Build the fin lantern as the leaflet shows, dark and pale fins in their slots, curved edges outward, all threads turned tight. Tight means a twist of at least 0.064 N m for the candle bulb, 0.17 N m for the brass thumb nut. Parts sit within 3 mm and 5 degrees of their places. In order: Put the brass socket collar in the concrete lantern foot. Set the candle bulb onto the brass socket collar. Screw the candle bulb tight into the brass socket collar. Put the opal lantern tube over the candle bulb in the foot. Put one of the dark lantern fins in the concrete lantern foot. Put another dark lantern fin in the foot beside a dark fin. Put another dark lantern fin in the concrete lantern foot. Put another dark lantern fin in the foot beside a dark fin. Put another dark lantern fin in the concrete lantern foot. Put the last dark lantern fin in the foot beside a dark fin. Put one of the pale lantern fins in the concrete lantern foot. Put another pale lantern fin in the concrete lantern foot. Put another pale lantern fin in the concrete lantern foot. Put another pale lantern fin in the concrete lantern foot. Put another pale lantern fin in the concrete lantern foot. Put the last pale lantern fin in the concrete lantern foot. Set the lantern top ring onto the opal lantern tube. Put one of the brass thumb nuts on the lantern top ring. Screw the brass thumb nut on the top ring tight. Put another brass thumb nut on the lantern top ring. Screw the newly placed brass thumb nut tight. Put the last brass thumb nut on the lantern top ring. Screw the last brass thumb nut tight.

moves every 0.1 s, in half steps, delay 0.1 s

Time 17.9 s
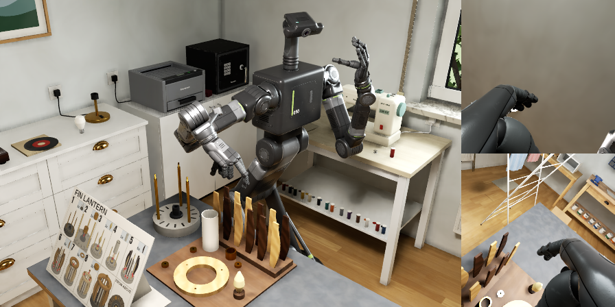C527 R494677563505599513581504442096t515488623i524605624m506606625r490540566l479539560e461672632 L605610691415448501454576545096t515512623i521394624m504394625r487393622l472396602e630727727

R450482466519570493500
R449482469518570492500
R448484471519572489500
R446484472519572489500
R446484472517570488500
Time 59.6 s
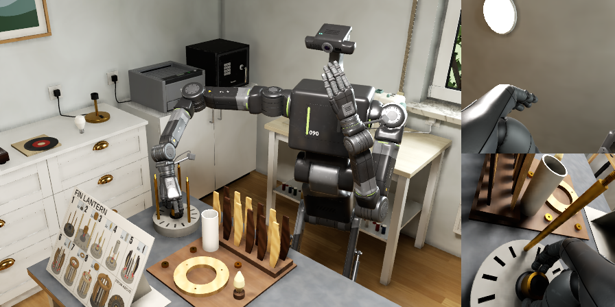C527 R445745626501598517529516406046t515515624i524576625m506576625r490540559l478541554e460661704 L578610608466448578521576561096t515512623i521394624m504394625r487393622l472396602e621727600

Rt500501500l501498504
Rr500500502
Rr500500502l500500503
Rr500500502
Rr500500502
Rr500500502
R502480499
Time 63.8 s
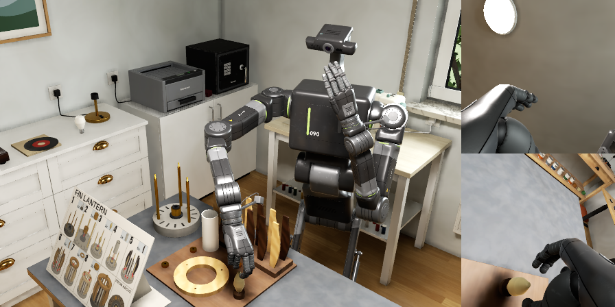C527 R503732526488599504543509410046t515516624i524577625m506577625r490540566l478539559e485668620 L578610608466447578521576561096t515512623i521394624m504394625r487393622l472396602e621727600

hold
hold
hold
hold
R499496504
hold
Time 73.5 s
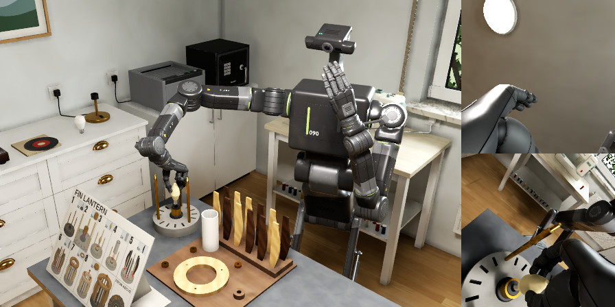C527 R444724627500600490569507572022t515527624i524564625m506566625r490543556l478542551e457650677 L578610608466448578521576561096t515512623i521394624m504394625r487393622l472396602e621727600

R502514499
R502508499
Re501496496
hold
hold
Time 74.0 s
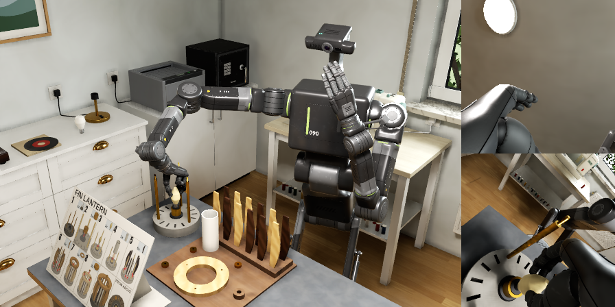C527 R444727627500600490569507572022t515527624i524564625m506566625r490543556l478542551e457651676 L578610608466448578521576561096t515512623i521394624m504394625r487393622l472396602e621727600

hold
R503502501
R503506501
hold
R504502499
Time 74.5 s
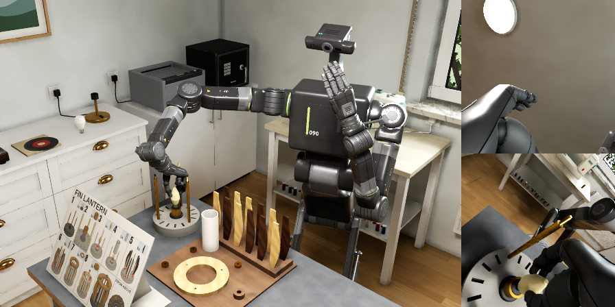C527 R444728627500600490569507572022t516527624i524563625m506565625r490543556l478542551e457651675 L578610608466448578521576561096t515512623i521394624m504394625r487393622l472396602e621727600

hold
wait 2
R504502501500530500500
R507502502500562500500
R507502502500592500500e496526556
R506502500500610500500
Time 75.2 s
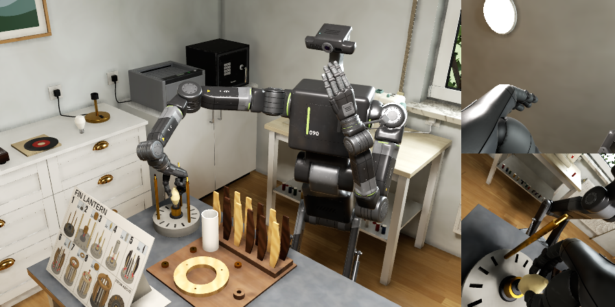C527 R444728627497600491586507550022t516526624i524563625m506565625r490543556l478542551e457653681 L578610608466448578521576561096t515512623i521394624m504394625r487393622l472396602e621727600

R506502500500618500500
R508502497500618500500
R506502498498604501500
R506500498498584501500t501512498i498495499m501496499
R504500499499552498500t501504500i499498500m500499500
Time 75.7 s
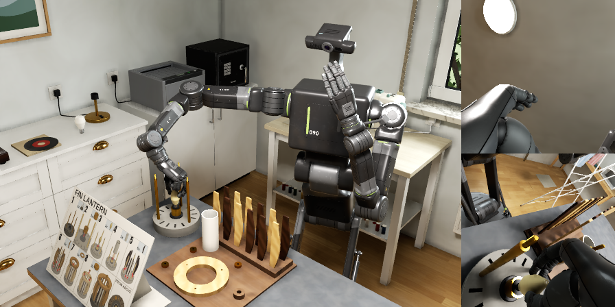C527 R444728627490599497594508466022t515526624i524563625m506565625r490543556l478542551e458656698 L578610608466448578521576561096t515512623i521394624m504394625r487393622l472396602e621727600

Rt501500500i500501500m500501500
Rt501499500i501502500
Rt501498500i501502500m500502500
Rt501498500i500503500m500503500
Rt500495499i500507500m500506500r500499501l500499501
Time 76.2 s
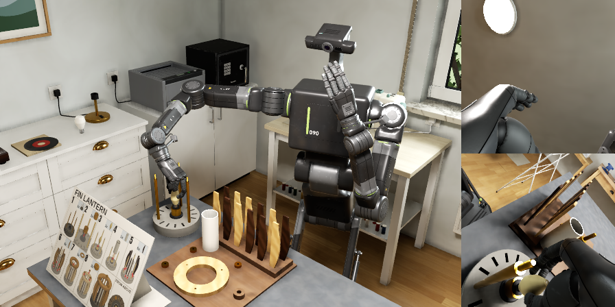C527 R445728627491600499584507446027t515524625i524565625m506566625r490543556l478542551e459657703 L578610608466448578521576561096t515512623i521394624m504394625r487393622l472396602e621727600

Rt500495499i500508500m500507500r500499502
Rt500497500i500507500r500498506l500499504
Rr500499504l501497505
R502498499501496502500i499502500m501501500r500497504l501499506
R502498499501470502500r500499505
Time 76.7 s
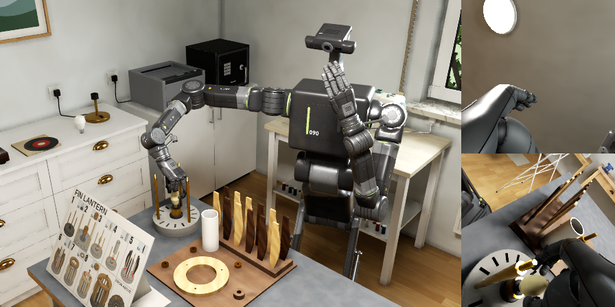C527 R445728627491600499584507446040t515519624i524574625m506574625r490541561l478539555e459657703 L578610608466448578521576561096t515512623i521394624m504394625r487393622l472396602e621727600

R500498500500438500500l500501503
R497498499500408500500e486486422
R497498499500390500500 Le501500496
R500498500500382500500r500500501e493484407
R501500502502380499500l501499501
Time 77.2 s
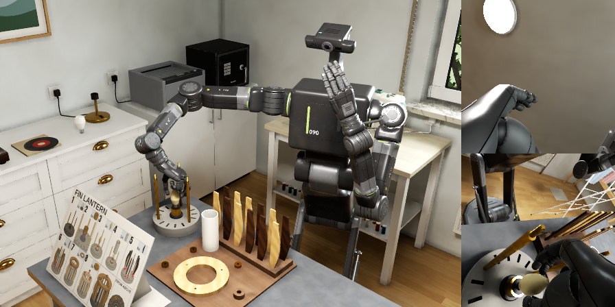C527 R444728627492599493600508501040t515519625i523574625m507574625r490540565l478540559e457655690 L578610608466448578521576561096t515512623i521394624m504394625r487393622l472396602e621727601

R500494500503380501500
R500496500503378501500
R500496500501378502500
R499498498500378500500
R499498498501378502500e501486491
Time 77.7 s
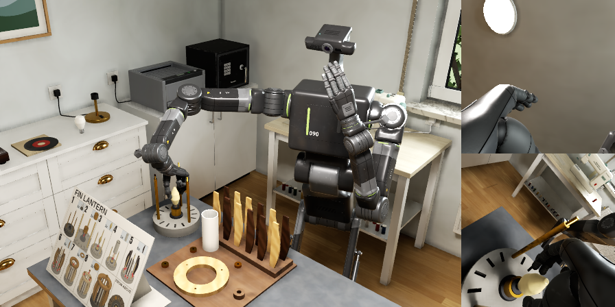C527 R444728627502599490548508587040t515519625i523574625m507574625r490540566l479539560e457653675 L578610608466448578521576561096t515512623i521394624m504394625r487393622l472396602e621727599

R501496497503380501500
R501496497501380502500
R502498499500380500500e498494539
R504498499500380500500
R506498498500380500500e499518572
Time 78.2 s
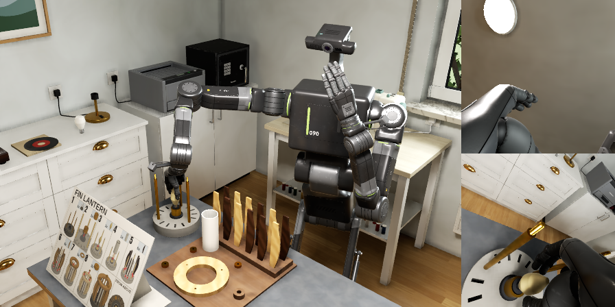C527 R443728626510600497447507584040t515519625i523574625m507574625r490540566l479539560e457650678 L578610608466447578521576561096t515512623i521394624m504394625r487393622l472396602e621727600

R506498498500380500500
R504498499500382500500
R504496499499396503500
R504496499499416503500t500503500i500498500m500498500
R502496499500450500500t500506500i500496500m500496500
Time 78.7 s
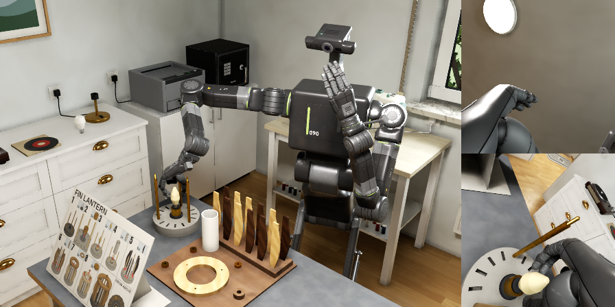C527 R444728626507599507400507499040t515519625i523574625m507574625r490540566l479539560e458655698 L578610608466448578521576561096t515512623i521394624m504394625r487393622l472396602e621727600

Ri500496500
Rt500505500i500496500m500496500
Rt500505500i500496500m500496500
Ri500496500m500496500
Rt500505500i500496500m500496500
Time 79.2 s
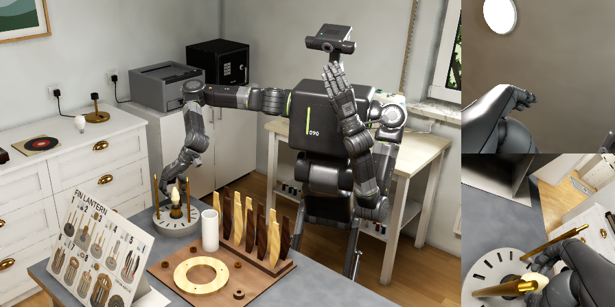C527 R444728626505599509403507477028t515526625i523569625m507569625r490540566l479539560e460657704 L578610608466448578521576561096t515512623i521394624m504394625r487393622l472396602e621727600

Rt500501499i500501500m499500500
Rt500507498i500498499m500498499r500500499l500500499
Rt501512496i499495498m500495498r500500497l500500497
R502498499500504500500t501515496i499493499m500493498l501500497
R502498499500530500500i499494499r500500497
R500498500500562500500r500500497l501501497
R500500500500592500500
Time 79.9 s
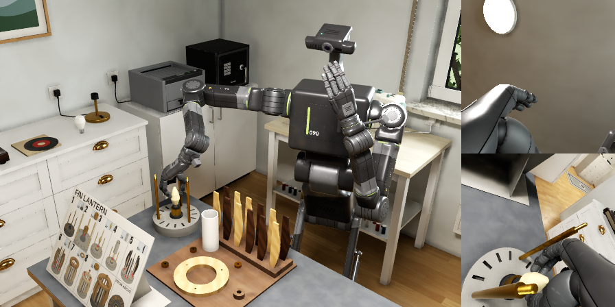C527 R444728626507599507401507491024t515528624i524567625m506567625r490540563l479539557e458656699 L578610608466448578521576561096t515512623i521394624m504394625r487393622l472396602e621727600

R500500500500610500500r500500497
R501500502500618500500r500500497l500500498
R501498502500620500500
R501498504502622499500r500501497l500500498e499498437
R501498504502622499500
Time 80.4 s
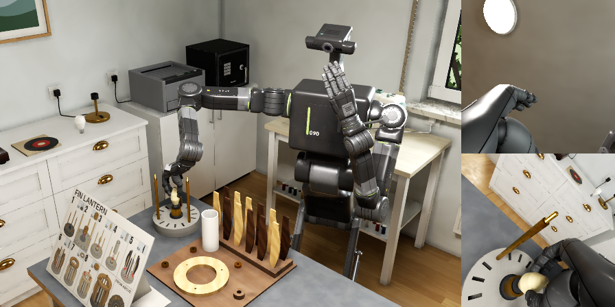C527 R444728626510600499429508570024t515528624i524567625m506567625r490540559l479540553e457654683 L578610608466447578521576561096t515512623i521394624m504394625r487393622l472396602e621727600

R502498506500620500500
R504498505500620500500r499501499l500501499e502508480
R504498505500620500500
R506498504500620500500
R506498504500620500500r500502499l500501499
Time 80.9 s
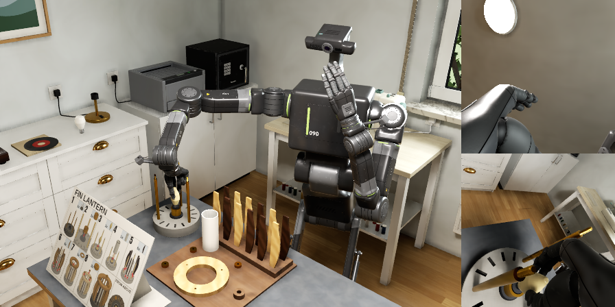C527 R444728626504600492527507596024t515528624i524567625m506567625r490541557l478541552e457655675 L578610608466447578521576561096t515512623i521394624m504394625r487393622l472396602e621727600

R506498504498620501500e497506539
R508498504498620501500
R508498504498620501500
R507498502498622501500
R507498502498618501500
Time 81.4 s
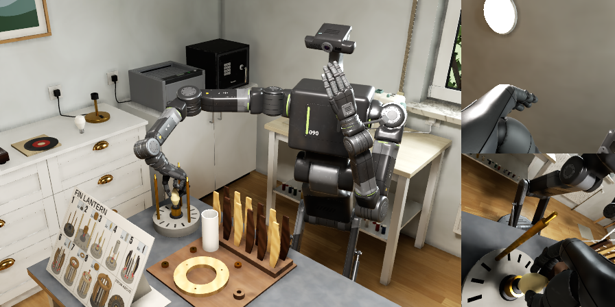C527 R444729626494600492597507524024t515527624i523566625m506566625r490543556l478542551e457657685 L578610608466448578521576561096t515512623i521394624m504394625r487393622l472396602e621727600

R506498500498604501500
R506498500498584501500
R506498500498550501500
hold
hold
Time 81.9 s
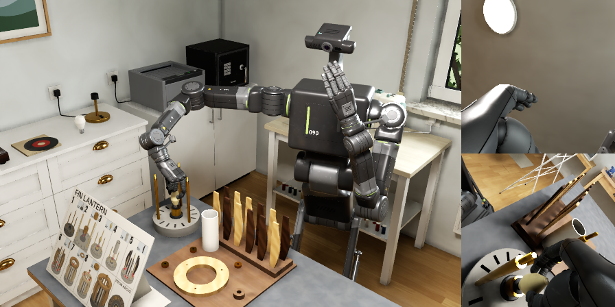C527 R444729627491600499584507447024t514527624i523566625m506567625r490543556l478542551e459658703 L578610608466448578521576561096t515512623i521394624m504394625r487393622l472396602e621727600

hold
Rt501507498i500498499m500497499
Rt499500500i500499500m500499500
Rt500499500i500501500m500501500
Rt500499500i500502500m500502500
Rt501499500i500503500m500503500
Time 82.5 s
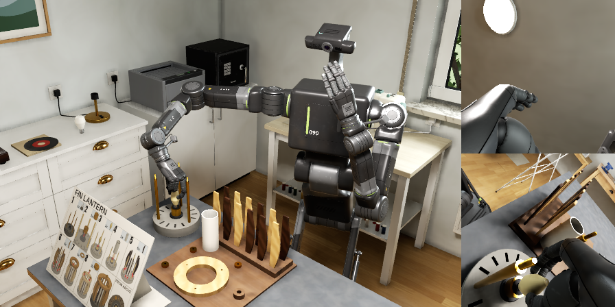C527 R444729627491600499584507446027t513525624i523566625m506567625r490543556l478542551e459658703 L578610608466448578521576561096t515512623i521394624m504394625r487393622l472396602e621727600

Rt501499500i500504500m500504500
Rt501494500i500506500m500506500r500500503l500499503
Rt502494499r500499504
Rt501496500r500498507l501498506
Rt501499500l500499504
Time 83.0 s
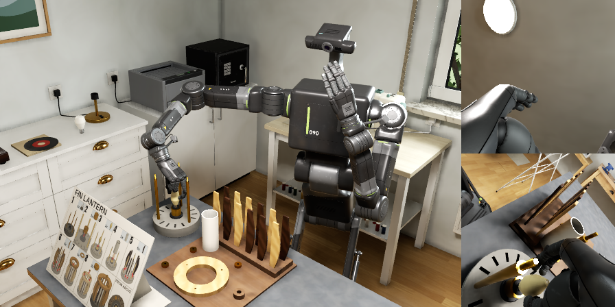C527 R445729627490600498584507446039t515519624i523573625m506574625r490542559l478541553e459658703 L578610608466448578521576561096t515512623i521394624m504394625r487393622l472396602e621727600

R500498500500484500500r500501504l500500503
R501498502500456500500i500501500r500500502l500500502
R503498501500422500500r500500502
R501498502501398502500e485492419 Le497500499
R500498500501384502500l501500501
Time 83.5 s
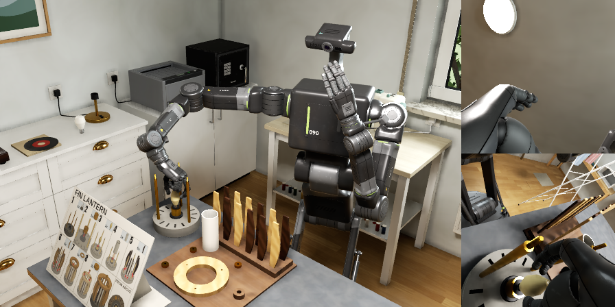C527 R444729627492599494598507481040t515519624i524574625m506574625r490541565l478540558e458658697 L578610608466448578521576561096t515512623i521394624m504394625r487393622l472396602e621727600

R499496498503380501500r500499501
R500496500502378499500
R500496500502378499500l500499501
R498498501503378501500e500490456
R500498500501378502500
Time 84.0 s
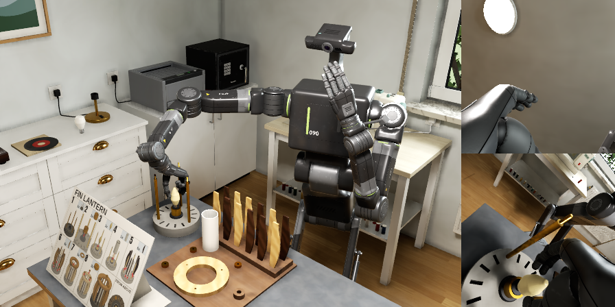C527 R444729627501599490565507575040t515519624i524574625m506574625r490540566l479539559e457657679 L578610608466447578521576561096t515512623i521394624m504394625r487393622l472396602e621727600

R499496498501380502500
R501496497503380501500e502488499
R501496497503378501500
R501498497500380500500
R501498497500380500500
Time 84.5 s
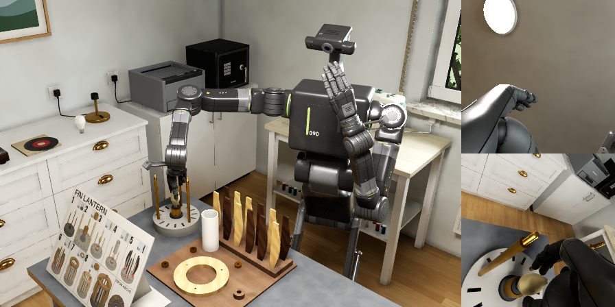C527 R444729626509600496466507594040t515519624i524574625m506574625r490540566l478539560e457654676 L578610608466447578521576561096t515512623i521394624m504394625r487393622l472396602e621727600

R502498499500380500500e501496559
R504496499500380500500
R506496498500380500500
R506498498500388500500
R504498499500406500500
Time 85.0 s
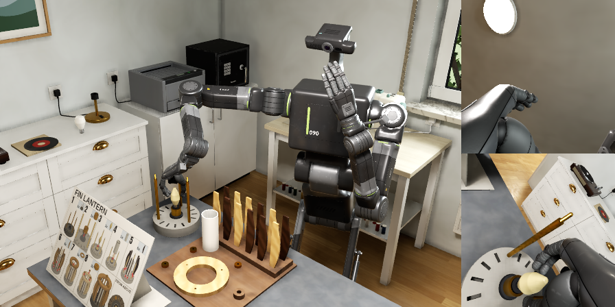C527 R444729626508599506402507516040t515519624i524574625m506574625r490540566l478539560e457655692 L578610608466448578521576561096t515512623i521394624m504394625r487393622l472396602e621727600

R504498499498434501500t500505500i500496500m500495500
R502498499498468501500
R502498499t500505500
R502498499500500500500t500504500i500497500m500495500
Rt500504500i500497500
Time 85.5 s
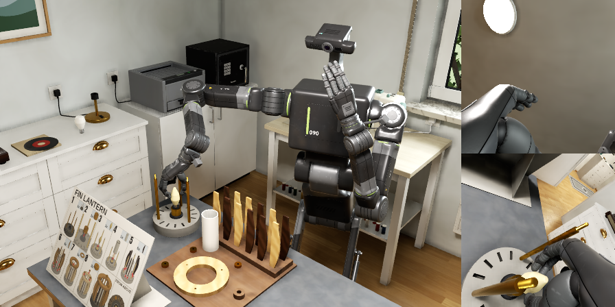C527 R444728626505600508403507477030t515524624i523570625m506569625r490540566l478539560e460658704 L578610608466448578521576561096t515512623i521394624m504394625r487393622l472396602e621727600

Rt500504500i500497500m500498500
Rt500504500i500496500m500501500
Rt500504500i500501500
Rt500504499i500499500m500497499
Rt500508498i499496499m500494498r500500497l501501498
R502498499500516500500t500507498
R500498500500546500500t500508498i499495499r500500497l501501497
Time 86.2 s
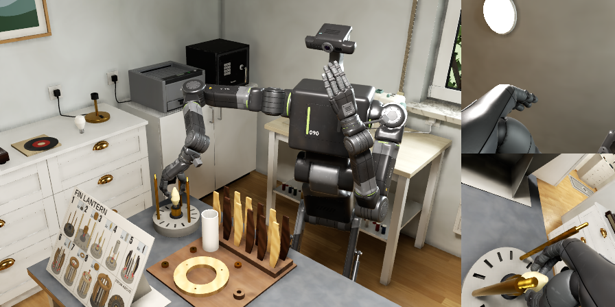C527 R444728626505600508403507477025t515528624i524569625m506568625r490540565l479539559e460658705 L578610608466448578521576561096t515512623i521394624m504394625r487393622l472396602e621727600

R500498500500578500500r500500497l501500497
R500498500500602500500t500509498i500495499m500494499r500500497e486480416
R501498502502616499500r500500497l500500498
R499498503502620499500r500500497l500500498
R501500504501620502500t501512497i499495499l500500498e499494429
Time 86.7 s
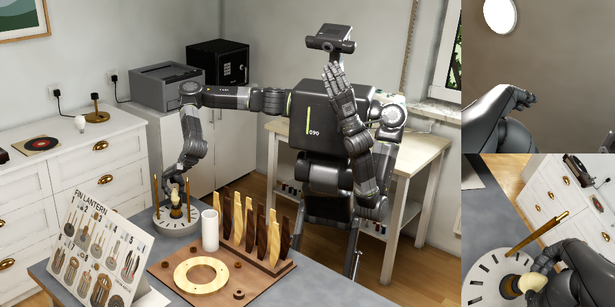C527 R444728626510599502411508545024t515528624i524568625m507567625r490540561l479540555e457654689 L578610608466447578521576561096t515512623i521394624m504394625r487393622l472396602e621727601

R501498504501620502500t501514496i499495499m499494498r500501497l500501498
R502498506500620500500l500501498
R502498506500620500500i499495499
R504498505500620500500r499501499l500501499
R504498507500620500500l500501499e498508501
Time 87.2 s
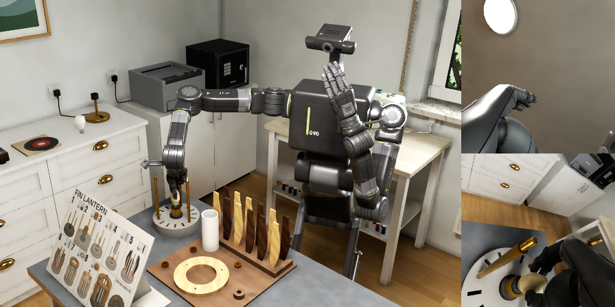C527 R444729626506600493506507600023t515528624i524567625m506566625r490541557l479541552e457655675 L578610607466447578521576561096t515512623i521394624m504394625r487393622l472396602e621727600

R504498507500620500500e497506516
R506498506500622500500r500502499e497506533
R506498504498620501500e498508549
R506498504498620501500
R506498504498620501500
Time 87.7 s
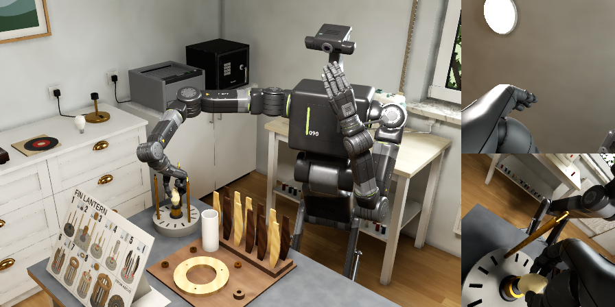C527 R444729626497600491584507553024t514527624i523566625m506565625r490543556l478542551e456657680 L578610608466448578521576561096t515512623i521394624m504394625r487393622l472396602e621727600

R506498504498620501500
R507498502498612501500
R507498502498598501500t504516496
R505498502498568501500
R505496502498534501500
